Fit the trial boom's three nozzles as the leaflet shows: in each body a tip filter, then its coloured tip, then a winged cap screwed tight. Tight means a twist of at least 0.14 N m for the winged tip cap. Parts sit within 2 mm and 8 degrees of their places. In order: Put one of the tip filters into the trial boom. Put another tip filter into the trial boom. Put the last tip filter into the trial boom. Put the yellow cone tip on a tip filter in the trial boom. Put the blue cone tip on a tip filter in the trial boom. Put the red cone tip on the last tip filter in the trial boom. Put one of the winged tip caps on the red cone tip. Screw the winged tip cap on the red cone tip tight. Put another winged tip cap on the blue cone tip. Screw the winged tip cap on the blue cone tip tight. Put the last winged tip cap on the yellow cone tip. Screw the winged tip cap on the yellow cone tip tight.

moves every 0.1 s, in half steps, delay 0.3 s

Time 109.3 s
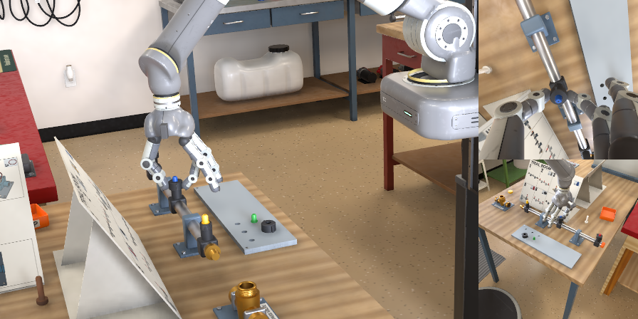C518 R454655681500600500597500475026t500475676i530595676m500524678r470596676e521520650

hold
R502500500500496500500t500507498m500489497r500499500
R502500500500490500500t500501500m500498500r500499500
R500500500500480500500t500499500m500501500r500501500
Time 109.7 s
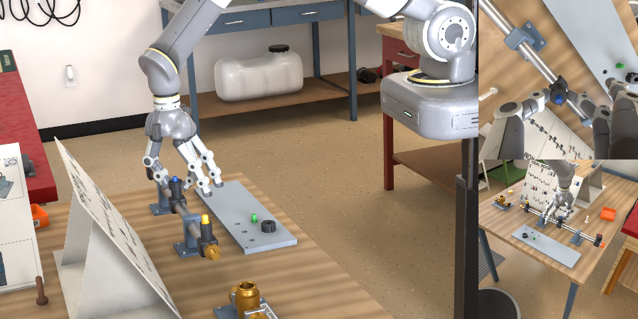C518 R454655681500600500591500460026t500475676i530595676m500524678r470596676e521521648

R500500500500468500500t500498500m500503500r500501500
R500500500500450500500t500497500m500504500
R500500500500432500500t500493500i500505497m500506500r500505497
R500500502500416500500t500489499i500517491m500508500r500516491
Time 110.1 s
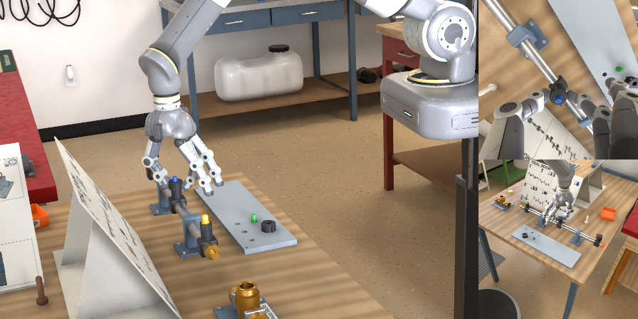C518 R454655681500600500596500470029t500473676i530595676m500526678r470596676e521521649

R500500502498406500500t500491500i500517491r500520487
R500498500498400500500t500495500i500516490r500520486
R500498500500400500500i500512491r500514489
R500500500500400500500i500511491r500509493
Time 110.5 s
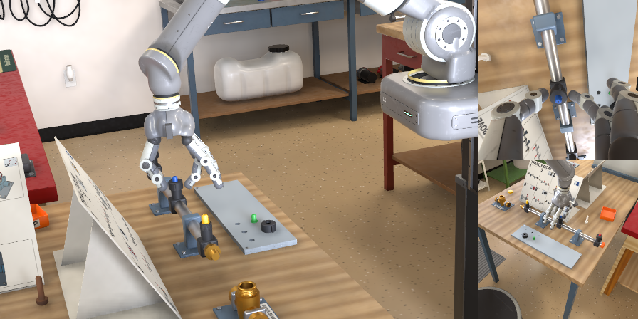C518 R454655681500600501597500526043t500466676i530605672m500533678r470605671e521518657

R500500500500400500500i500509492r500505496
R500500500500400500500i500506495r500503498e506494546
R502500500500400500500
R500498500500400500500
